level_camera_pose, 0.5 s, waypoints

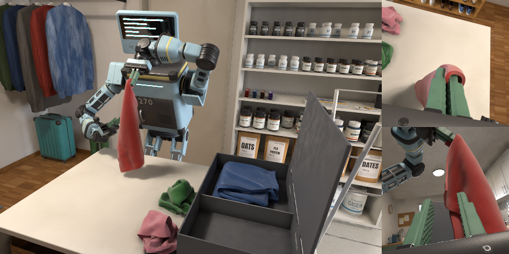R -369 432 1248, 64 -67 -39, -53 -2 -85, 32. L -264 216 1136, -23 71 -66, -95 -2 31, 3. Base. Camera 1467, 1 35 94, 100 -4 0
R408608562564433461447498415032 L434554534477571434405498531003 B500500500

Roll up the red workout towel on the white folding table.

R414604557566433467454498411028 L434554534477571434405498531000
